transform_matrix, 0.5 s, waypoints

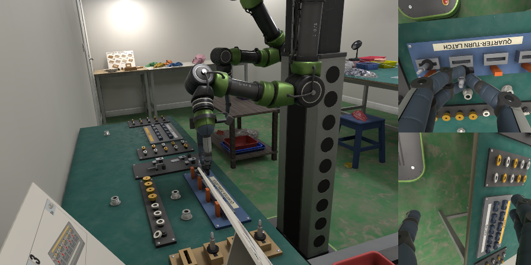R 224 -201 122, 47 6 -88, 87 12 47, 126, tips 0 -75 146, 12 74 147, -12 74 147. L 436 247 97, 0 -1 -100, 21 98 -1, 0, tips 0 9 145, 12 -8 147, -12 -4 146. Base. Camera 707 1006 450, -30 -90 -31, -94 33 -6
right matrix: -0.136 0.874 0.467 0.224 0.991 0.120 0.064 -0.201 -0.001 0.472 -0.882 0.122; gripper: 0.126; thumb: 0.000 -0.075 0.146; index: 0.012 0.074 0.147; middle: -0.012 0.074 0.147
left matrix: -0.977 0.212 -0.001 0.436 0.212 0.977 -0.012 0.247 -0.001 -0.012 -1.000 0.097; gripper: 0.000; thumb: 0.000 0.009 0.145; index: 0.012 -0.008 0.147; middle: -0.012 -0.004 0.146
base: 0.000 0.000 0.000

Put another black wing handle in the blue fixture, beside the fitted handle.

right matrix: -0.125 0.876 0.466 0.225 0.992 0.111 0.059 -0.201 0.000 0.469 -0.883 0.122
left matrix: -0.977 0.212 -0.004 0.435 0.212 0.977 -0.019 0.243 0.000 -0.020 -1.000 0.088; thumb: 0.000 0.006 0.144; index: 0.012 -0.006 0.146
base: 0.000 0.000 -0.001
